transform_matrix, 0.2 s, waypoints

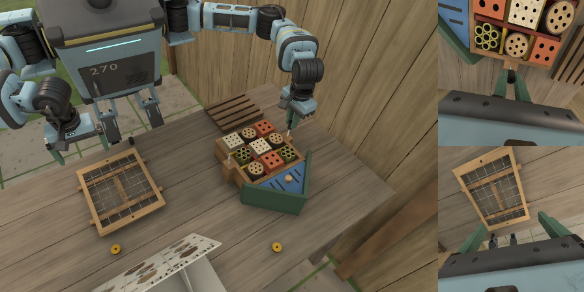R 437 -183 1000, 0 0 -100, 0 -100 0, 110. L 552 459 959, 0 1 -100, -100 -9 -1, 16. Base. Camera 1045 -68 1651, -56 29 -77, 43 90 2
right matrix: 1.000 0.000 -0.003 0.437 0.000 -1.000 0.000 -0.183 -0.003 0.000 -1.000 1.000; gripper: 0.110
left matrix: 0.088 -0.996 0.005 0.552 -0.996 -0.088 0.007 0.459 -0.006 -0.005 -1.000 0.959; gripper: 0.016
base: 0.000 0.000 0.000

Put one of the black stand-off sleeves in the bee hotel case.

left matrix: 0.088 -0.996 0.004 0.552 -0.996 -0.088 0.007 0.459 -0.006 -0.005 -1.000 0.936; gripper: 0.011
